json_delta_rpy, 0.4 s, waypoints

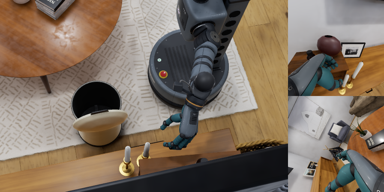R 447 -117 864, 66 75 4, 74 -63 -24, 96, tips 15 -12 123, 21 106 124, 4 106 125, -13 107 122, -28 104 102. L 362 596 966, 62 -1 -79, -2 -100 0, 42, tips 15 -18 125, 21 -75 125, 4 -75 125, -12 -76 122, -28 -78 109. Camera 587 965 2254, -13 -37 -92, -97 22 5

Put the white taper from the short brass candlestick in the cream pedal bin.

{"right": {"position": {"x": 0.3, "y": 0.2, "z": -0.2}, "rotation": {"roll": 0.1, "pitch": 0.0, "yaw": 0.0}}, "left": {"position": {"x": 36.1, "y": -3.5, "z": -50.1}, "rotation": {"roll": 0.1, "pitch": 0.3, "yaw": 6.0}, "thumb": {"thumb_x": -0.1, "thumb_y": -1.6, "thumb_z": 0.0}, "index": {"index_x": 0.0, "index_y": 1.4, "index_z": 0.0}, "middle": {"middle_x": 0.0, "middle_y": 1.5, "middle_z": 0.0}, "ring": {"ring_x": 0.0, "ring_y": 1.6, "ring_z": 0.0}, "little": {"little_x": 0.0, "little_y": 1.1, "little_z": 0.0}}}
